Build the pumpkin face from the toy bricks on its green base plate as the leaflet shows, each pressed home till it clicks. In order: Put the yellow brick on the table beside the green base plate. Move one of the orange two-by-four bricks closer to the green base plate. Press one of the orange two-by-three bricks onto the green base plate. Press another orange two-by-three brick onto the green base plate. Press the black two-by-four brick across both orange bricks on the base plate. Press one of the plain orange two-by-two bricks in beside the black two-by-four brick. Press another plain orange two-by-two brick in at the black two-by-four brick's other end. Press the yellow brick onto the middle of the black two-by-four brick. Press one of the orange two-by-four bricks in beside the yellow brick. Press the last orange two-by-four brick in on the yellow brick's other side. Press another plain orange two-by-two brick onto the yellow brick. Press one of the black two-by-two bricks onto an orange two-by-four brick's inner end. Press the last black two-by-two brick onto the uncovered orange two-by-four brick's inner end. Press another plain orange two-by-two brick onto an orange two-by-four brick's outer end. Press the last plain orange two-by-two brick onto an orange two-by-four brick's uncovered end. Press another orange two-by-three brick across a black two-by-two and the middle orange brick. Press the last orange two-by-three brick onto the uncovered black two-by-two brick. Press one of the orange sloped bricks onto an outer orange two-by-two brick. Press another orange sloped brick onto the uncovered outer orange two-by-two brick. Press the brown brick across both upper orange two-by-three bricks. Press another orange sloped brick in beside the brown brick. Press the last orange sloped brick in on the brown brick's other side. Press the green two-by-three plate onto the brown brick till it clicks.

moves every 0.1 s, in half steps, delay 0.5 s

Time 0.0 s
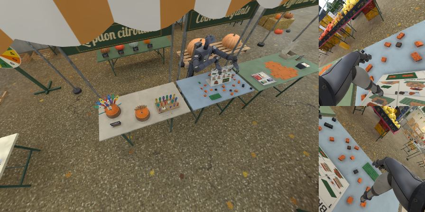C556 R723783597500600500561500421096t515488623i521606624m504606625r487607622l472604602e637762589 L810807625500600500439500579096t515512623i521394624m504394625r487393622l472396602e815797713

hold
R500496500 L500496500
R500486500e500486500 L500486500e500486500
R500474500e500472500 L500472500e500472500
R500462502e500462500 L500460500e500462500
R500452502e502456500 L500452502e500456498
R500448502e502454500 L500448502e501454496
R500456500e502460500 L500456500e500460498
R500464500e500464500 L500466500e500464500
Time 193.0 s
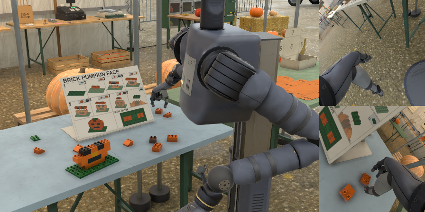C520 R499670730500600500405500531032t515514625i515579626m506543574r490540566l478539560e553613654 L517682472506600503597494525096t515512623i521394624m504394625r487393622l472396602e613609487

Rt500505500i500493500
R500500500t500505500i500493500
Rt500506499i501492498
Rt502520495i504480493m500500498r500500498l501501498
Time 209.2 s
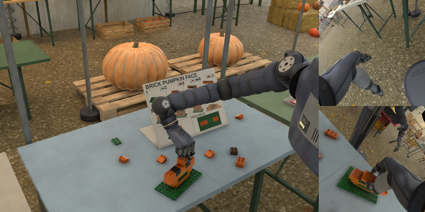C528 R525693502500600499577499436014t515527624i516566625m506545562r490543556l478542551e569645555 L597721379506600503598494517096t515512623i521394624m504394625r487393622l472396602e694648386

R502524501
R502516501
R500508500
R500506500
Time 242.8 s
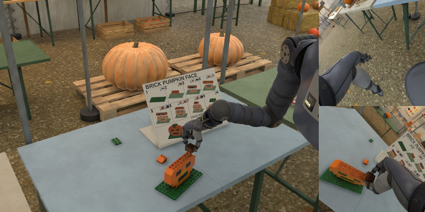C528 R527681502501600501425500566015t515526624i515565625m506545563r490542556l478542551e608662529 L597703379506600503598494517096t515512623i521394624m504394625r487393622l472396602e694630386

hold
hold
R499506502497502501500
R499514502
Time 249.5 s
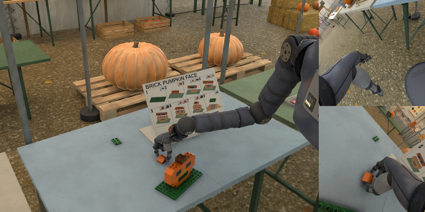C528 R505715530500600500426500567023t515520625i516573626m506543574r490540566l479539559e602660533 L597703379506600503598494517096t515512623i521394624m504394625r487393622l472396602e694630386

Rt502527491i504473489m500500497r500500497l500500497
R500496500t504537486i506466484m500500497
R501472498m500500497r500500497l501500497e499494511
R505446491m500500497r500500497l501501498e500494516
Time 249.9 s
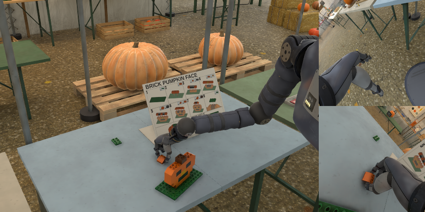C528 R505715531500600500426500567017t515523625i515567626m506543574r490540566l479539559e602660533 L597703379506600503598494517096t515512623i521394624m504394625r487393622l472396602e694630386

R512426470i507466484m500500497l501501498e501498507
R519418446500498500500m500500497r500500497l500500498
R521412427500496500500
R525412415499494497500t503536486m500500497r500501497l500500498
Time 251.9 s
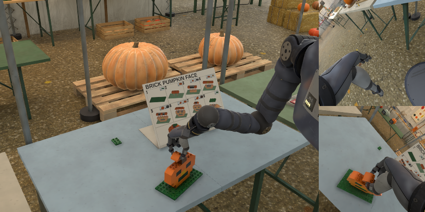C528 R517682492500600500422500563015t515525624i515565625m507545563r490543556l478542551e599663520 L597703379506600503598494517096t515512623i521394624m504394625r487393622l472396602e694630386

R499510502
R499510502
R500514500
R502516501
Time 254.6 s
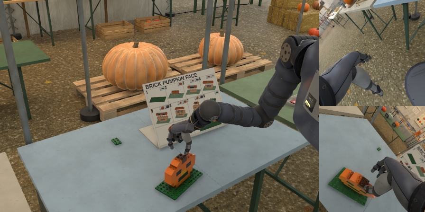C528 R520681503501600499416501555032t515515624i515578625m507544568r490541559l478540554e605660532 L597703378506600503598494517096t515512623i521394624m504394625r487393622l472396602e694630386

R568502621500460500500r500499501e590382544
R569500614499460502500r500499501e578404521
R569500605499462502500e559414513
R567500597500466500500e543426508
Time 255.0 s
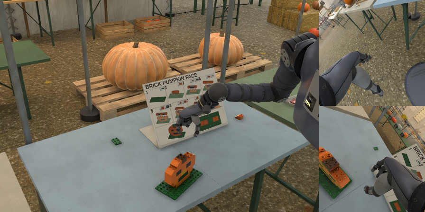C528 R533681535501600500404501528033t515514624i515579625m507543573r490542564l479539559e633636561 L597703379506600503598494517096t515512623i521394624m504394625r487393622l472396602e694630386

R566500595503466499500e535472490
R571502595502466501500e536530465
R578500594499462502500e525566455
R587500595500460500500e503576458
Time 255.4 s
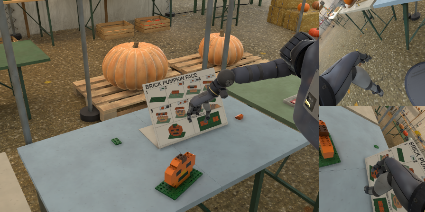C528 R546681559501600499400501498033t515514624i515579625m507544574r490541566l479539560e649614568 L597703379506600503598494517096t515512623i521394624m504394625r487393622l472396602e694630386

R596502595500458500500e483570470
R600504595501460498500e471546491
R602506592499460497500e469504519
R603506590499462497500
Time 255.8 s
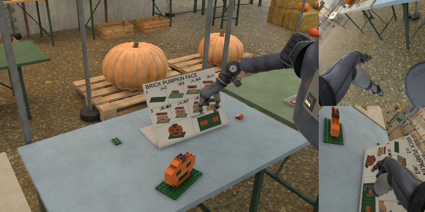C528 R561681580500600500403500474033t515514624i515579625m507544574r490540566l479539560e656616563 L597703379506600503598494517096t515512623i521394624m504394625r487393622l472396602e694630386

R602504585501466498500
R594504573501472498500
R581508559502478497500
R560516545502486497500
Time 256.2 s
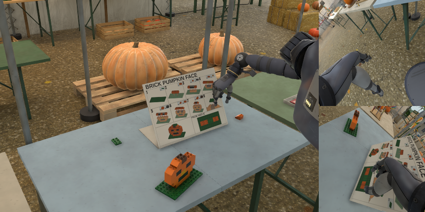C528 R581682601499600500415499448033t515514624i515579625m507544574r490540566l479539560e652626560 L597703379506600503598494517096t515512623i521394624m504394625r487393622l472396602e694630386

R538520530502492497500
R519512515
R506504506502498497500
hold
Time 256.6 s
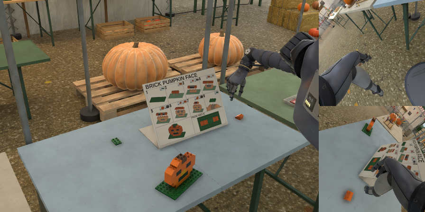C528 R602683617498600499428498431033t515514624i515579625m507544574r490540566l479539560e644619568 L597703379506600503598494517096t515512623i521394624m504394625r487393622l472396602e694630386

hold
R500500500 L500502500
R500510500e500508500 L500510500e500510500
R500526500e500524500 L500526500e500526500
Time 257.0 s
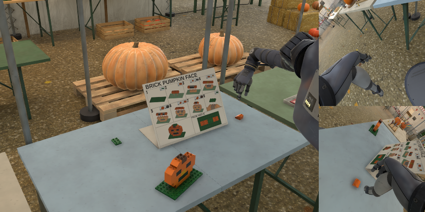C528 R609686623499600500432499427033t515514624i515579625m507544574r490540566l479539560e639618571 L597703379506600503598494517096t515512623i521394624m504394625r487393622l472396602e694630386

R500540500e499538502 L500540500e500540500
R500550500e495546502 L500550500e497546501
R500552500e493546501 L500552500e497546501
R500546500e497542501 L500546500e498544499
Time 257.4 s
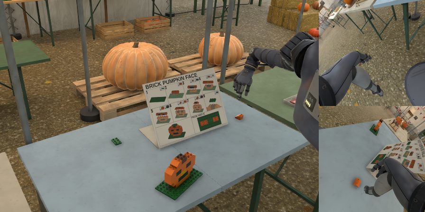C528 R609686623500600500432500427033t515514624i515579625m507544574r490540566l479539560e639618571 L597703379506600503598494517096t515512623i521394624m504394625r487393622l472396602e694631386

R500540500e500542500 L500540500e500542500
R500538500e500542500 L500540500e500542500
R498540499e500542500 L501542498e500542500
R500536500e504540500 L500536500e501540498
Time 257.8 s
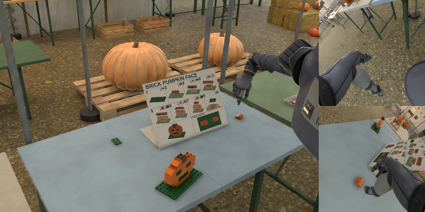C528 R609694623500600500432500427033t515514624i515579625m507544574r490540566l479539560e639625571 L597711379506600503598494517096t515512623i521394624m504394625r487393622l472396602e694637386

R500522500e509530500 L500520500e503530499
R501506498 L500506500
hold
hold
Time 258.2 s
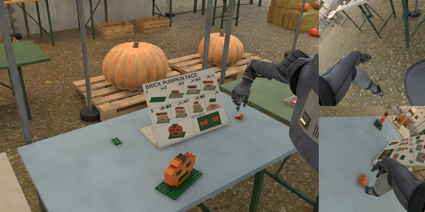C528 R609703623500600500432500427033t515514624i515579625m507544574r490540566l479539560e638634571 L597721379506600503598494517096t515512623i521394624m504394625r487393622l472396602e694646386

hold
hold
R498516499t500505500i500495500
R497530498
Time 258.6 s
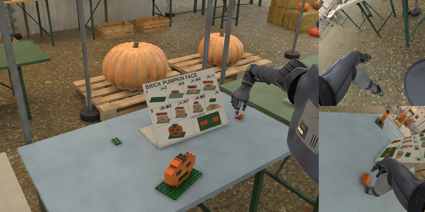C528 R609708623500600500432500427033t515514624i515579625m507544574r490540566l479539560e640640571 L597725379506600503598494517096t515512623i521394624m504394625r487393622l472396602e694653386

R496534500t500505500i500495500
R497526501t500504500i500494500
R500516500t500504500i500494500
Rt500504500i500494500
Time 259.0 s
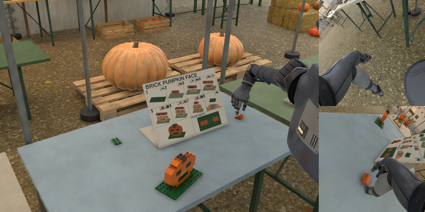C528 R609709623500600500432500427031t515515624i515578625m507544574r490540566l479539560e639640571 L597726379506600503598494517096t515512623i521394624m504394625r487393622l472396602e694652386

R500502500t500504500i500494500
Rt500504500i500494500
Rt501500500i500498500
Rt501513497i502486496m500500499r500500499l500500499
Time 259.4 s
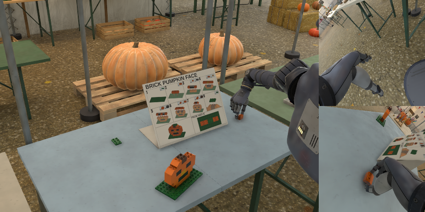C528 R608715623500600500432500427023t515520624i515572626m507544574r490540566l479539560e635642571 L597726379506600503598494517096t515512623i521394624m504394625r487393622l472396602e694652386

Rt502527492i504474490m500500497r500500497l501500497
R501496498t503537486i506466484
R501470498m500500497r500500497l501501497
R500446496t504536485i507465483m500500497r500500497l501500497
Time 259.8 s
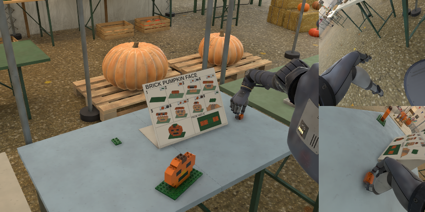C528 R608715623500600500432500427017t515523625i515567626m507544574r490540566l479539560e635642571 L597726379506600503598494517096t515512623i521394624m504394625r487393622l472396602e694652386

R489450475500510500500m500500497l500500498
R477466451500522500500m500500497r500500497l500500498
R470474435500530500500e578534438
R460476420499540502500m500500497r500501497l500501498e569552422
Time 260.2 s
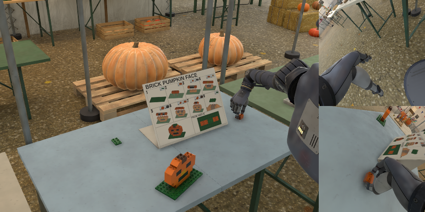C528 R608714623500600500432500427014t515525624i515565625m507544571r490540563l479539557e635642571 L597726379506600503598494517096t515512623i521394624m504394625r487393622l472396602e694652386

R448482409499548502500e556572405
R440486402500554500500m500500497l500501498e543572403
R433486403500556500500m500501498r499501499e533558408
R427486406499556502500
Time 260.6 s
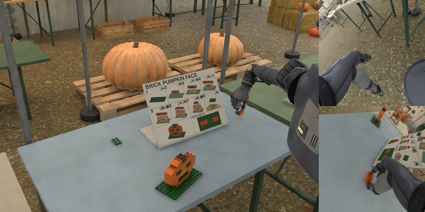C528 R605705616501600501425501434014t514526624i515565625m507544567r490540559l479539554e648642566 L597726379506600503598494517096t515512623i521394624m504394625r487393622l472396602e694652386

R421490408499556502500
R415492406499558502500r500501499l500501499
R411490404499556502500
R409488401499554502500e474542460
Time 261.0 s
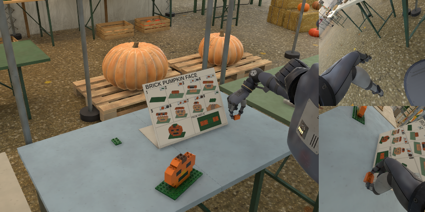C528 R593701594501600501405501470014t514526624i515565625m507544564r490541557l478541552e662657543 L597726379506600503598494517096t515512623i521394624m504394625r487393622l472396602e694652386

R407488400500550500500e463538477
R408486398500546500500e445544483
R413480398499542502500e425552486
R418474397499536502500e414546502
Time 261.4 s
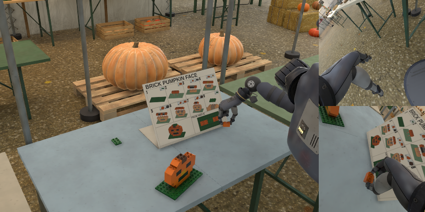C528 R578700577501600500400501506015t514526624i515565625m507545563r490542556l478541551e664664532 L597726379506600503598494517096t515512623i521394624m504394625r487393622l472396602e694652386

R424468395500530500500e396546501
R429460394500524500500e378546484
R430456392500518500500e365542470
R434454392500514500500
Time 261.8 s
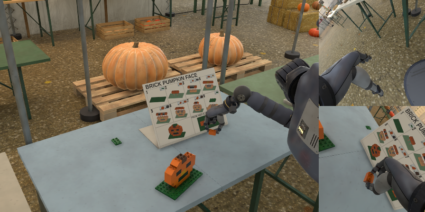C528 R559697555501600500408500540015t514526624i515565625m507545563r490543556l478542551e655673526 L597726379506600503598494517096t515512623i521394624m504394625r487393622l472396602e694652386

R439456397500510500500
R445464405
R454474419
R465494439e449500455
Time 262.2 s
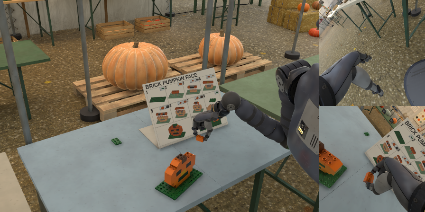C528 R543689533500600500418500558015t514526624i515565625m507545563r490543556l478542551e634684524 L597726379506600503598494517096t515512623i521394624m504394625r487393622l472396602e694653386

R476510461t506535486r500501500
R490514481
hold
R500502500
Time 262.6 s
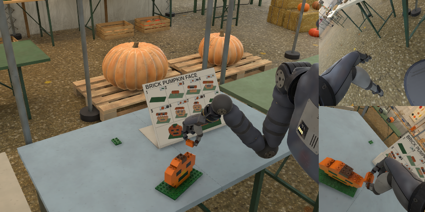C528 R530680509500600500422499563015t514526624i515565625m507545563r490543556l478542551e603688513 L597726379506600503598494517096t515512623i521394624m504394625r487393622l472396602e694652386

hold
hold
R501508503500498500500
R502518505498494499500t502536486
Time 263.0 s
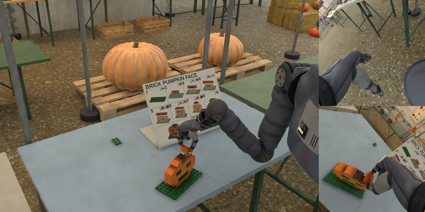C528 R527682504500600500422500562015t517525624i515565625m507545563r490543556l478542551e601689508 L597726379506600503598494517096t515512623i521394624m504394625r487393622l472396602e694652386

R503524504
R500524500500498500500
R498520499
R498516499
R498512499
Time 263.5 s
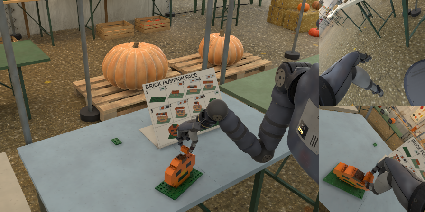C528 R526683504500600500421500562015t517525624i515565625m507545563r490543556l478542551e603689509 L597726379506600503598494517096t515512623i521394624m504394625r487393622l472396602e694652386

R500510500
R500512500e508498511
R500518500e509498521
R500522500e510498524
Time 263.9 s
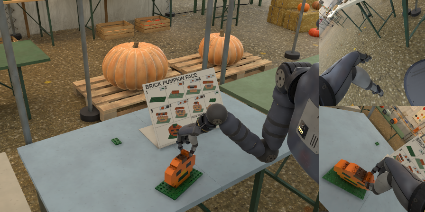C528 R526688505500600500420500560015t516525624i515565625m507545563r490543556l478542551e607689509 L597726379506600503598494517096t515512623i521394624m504394625r487393622l472396602e694652386

R500524500e509498521
hold
hold
R500518500e505498512
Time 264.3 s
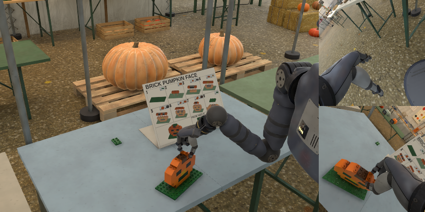C528 R526689504500600500420500560015t516525624i515565625m507545563r490543556l478542551e607689510 L597726379506600503598494517096t515512623i521394624m504394625r487393622l472396602e694652386

R500512500e499496518
hold
hold
hold
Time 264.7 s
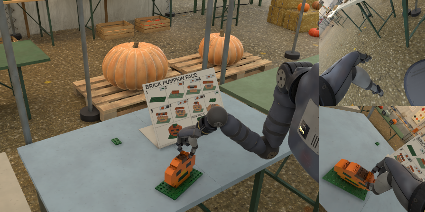C528 R526689504499600500420499560015t516525624i515565625m507545563r490543556l478542551e607688514 L598726378506600503598494517096t515512623i521394624m504394625r487393622l472396602e694652386

R500502500
R500492500
R500492500
R500494500499500502500
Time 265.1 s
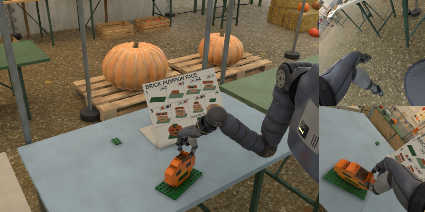C528 R526689504499600500420500560015t516525624i515565625m507545563r490543556l478542551e606688516 L597726379506600503598494517096t515512623i521394624m504394625r487393622l472396602e694653386

R501500498498502503500
hold
R500506500500500500500
R499510502
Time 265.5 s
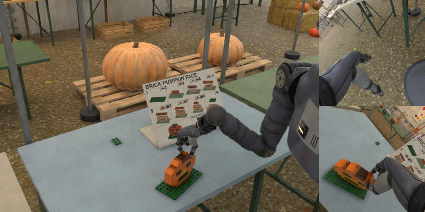C528 R526688504500600500420500560015t516525624i515565625m507545563r490543556l478542551e605688516 L597726379506600503598494517096t515512623i521394624m504394625r487393622l472396602e694652386

R500514500
R500516500
R500518500
R500520500
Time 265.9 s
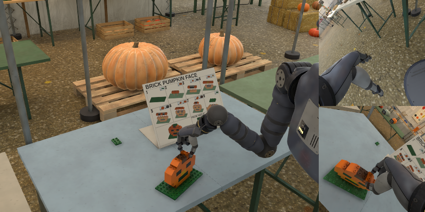C528 R526688504499600499421500561015t516525624i515565625m507545563r490543556l478542551e606688516 L597726379506600503598494517096t515512623i521394624m504394625r487393622l472396602e694652386

hold
hold
R500510500
R500504500
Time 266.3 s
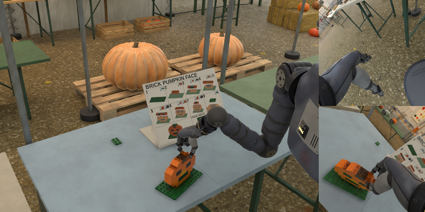C528 R526690504498600499421499561015t516525624i515565625m507545563r490543556l478542551e607688516 L597726379506600503598494517096t515512623i521394624m504394625r487393622l472396602e694652386

hold
hold
hold
R500504500t501519495i503481494
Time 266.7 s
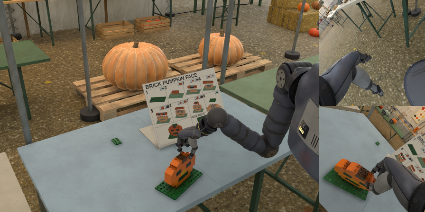C528 R526690504498600499421499561015t516525624i515565625m507545563r490543556l478542551e607688516 L597726379506600503598494517096t515512623i521394624m504394625r487393622l472396602e694652386

R500502500t500499500i500499500
Rt500498500i500501500
R500498500t500498500i500502500
R502484501t500497500i500503500
R500470500t500494500i500507500m500499503r500499502l500499501
R500478500t499493500i500510500m500499506r500500504l501498505
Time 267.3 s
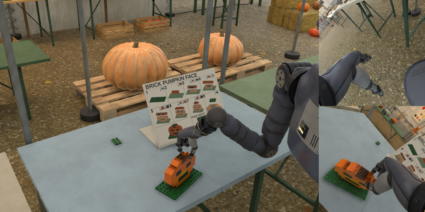C528 R526690504499600499421500561015t516525624i515565625m507545563r490543556l478542551e607688515 L597726379506600503598494517096t515512623i521394624m504394625r487393622l472396602e694652386

R500492500t499496500i500507500m499500506r500499504l500499504
Rm499500506l501498504
Rm500500505r500497504l500499504
Rr500498504l501500504
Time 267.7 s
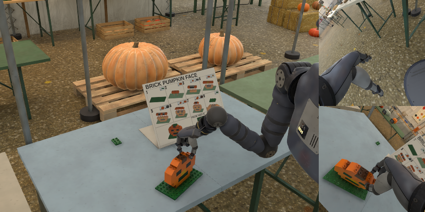C528 R526688504499600499420500561021t516521624i515569626m507545563r490543556l478542551e605688515 L597726379506600503598494517096t515512623i521394624m504394625r487393622l472396602e694652386

R500492500m500500502r500499504e500490504 L500492500e500492500
R500476500e500474504 L500476500e500476500
R500460500r500500502l500500501e499460502 L500460500e500462500
R500450500e494456499 L500450500e501454498
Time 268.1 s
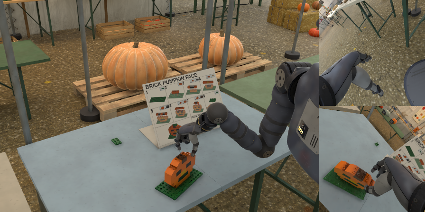C528 R526686504499600499420500561030t515516624i515577626m506544571r490542561l479539556e604688515 L597726379506600503598494517096t515512623i521394624m504394625r487393622l472396602e694652386

R500448500e492456498 L500448500e503454499
R500452500e496458500 L500452500e502456501
R500456500e500458500 L500458500e500458500
R500458500e500458500 L500458500e500458500
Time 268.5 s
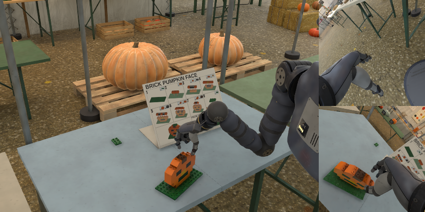C528 R526683504499600499420500561030t515516624i515577626m506544574r490540565l479539559e604686516 L597723379506600503598494517096t515512623i521394624m504394625r487393622l472396602e694650386

R500460500e502458501 L500460500e500458500
R500466500e506458501 L500466500e499460502
R500478500e511466501 L500478500e497468501
L500492500
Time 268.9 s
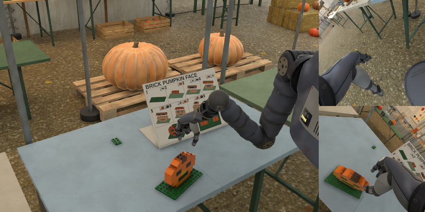C528 R526673504499600499420500561030t515516624i515577626m506544574r490540566l479539560e602676515 L597712379506600503598494517096t515512623i521394624m504394625r487393622l472396602e695641386

hold
hold
hold
hold
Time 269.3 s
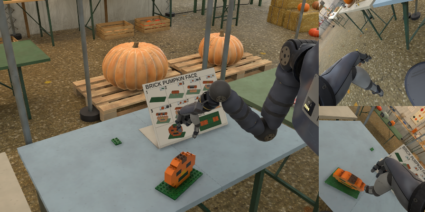C528 R526663504499600499420500561030t515516624i515577626m506544574r490540566l479539560e603665516 L597703379506600503598494517096t515512623i521394624m504394625r487393622l472396602e694630386

R500500500 B502500501
B511500505
B524500512
B537501520
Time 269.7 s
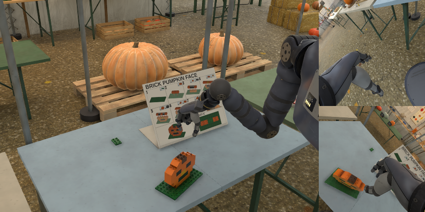C528 R526663504499600499420500561030t515516624i515577626m506544574r490540566l479539560e604665516 L597703379506600503598494517096t515512623i521394624m504394625r487393622l472396602e694630386

B548501526
R490502497 B557502529
B562502531
R499500497 L501500498 B564502531
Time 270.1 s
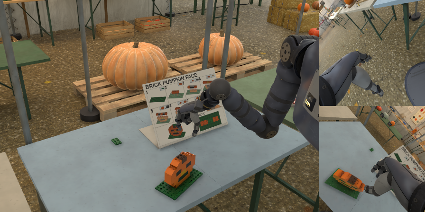C528 R524663503499600499420500560030t515516624i515577626m506544574r490540566l479539560e599665515 L596703378505600503598494518096t515512623i521394624m504394625r487393622l472396602e690630386

B563502529
B559502529
B552501525
B542501520
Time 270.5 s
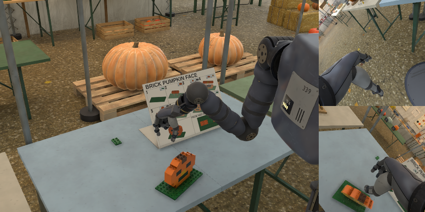C528 R502663493499600499416500555030t515516624i515577626m506544574r490540566l479539560e578665510 L582703373506600503597494524096t515512623i521394624m504394625r487393622l472396602e678630388

B531501515
R507496504 L505498503 B518500509
hold
hold
